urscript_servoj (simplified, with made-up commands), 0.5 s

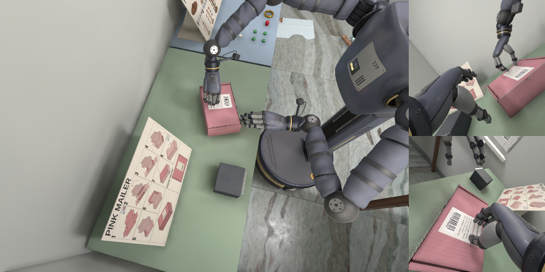R joints 91 23 -120 62 -31 48 100, 609 -83 103, 0 4 -100, 1 100 4, 31, tips 15 24 125, 21 69 125, 4 70 125, -12 71 122, -28 72 109. L joints 49 43 -96 131 -35 -81 93, 467 74 147, 66 -13 -74, -73 13 -67, 96, tips 15 12 123, 21 -106 124, 4 -106 125, -13 -107 122, -28 -104 103. Torso joints 690. Base. Camera 697 470 973, -3 -38 -92, -100 6 1
right: servoj([1.5832, 0.4059, -2.0988, 1.0777, -0.5330, 0.8452, 1.7466])
right: rq_move(173)
right: set_thumb([0.015, 0.024, 0.125])
right: set_index([0.021, 0.069, 0.125])
right: set_middle([0.004, 0.070, 0.125])
right: set_ring([-0.012, 0.071, 0.122])
right: set_little([-0.028, 0.072, 0.109])
left: servoj([0.8569, 0.7495, -1.6821, 2.2892, -0.6073, -1.4068, 1.6261])
left: rq_move(0)
left: set_thumb([0.015, 0.012, 0.123])
left: set_index([0.021, -0.106, 0.124])
left: set_middle([0.004, -0.106, 0.125])
left: set_ring([-0.013, -0.107, 0.122])
left: set_little([-0.028, -0.104, 0.103])
set_torso([0.690])
set_base([0.000, 0.000, 0.0000])

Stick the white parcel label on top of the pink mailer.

right: servoj([1.4588, 0.2750, -2.0457, 0.7543, -0.5027, 0.9705, 1.6364])
right: rq_move(174)
right: set_thumb([0.015, 0.024, 0.124])
left: servoj([0.8600, 0.7471, -1.6789, 2.2760, -0.5983, -1.3960, 1.6304])
left: set_little([-0.028, -0.104, 0.102])
set_base([0.000, 0.000, -0.0005])
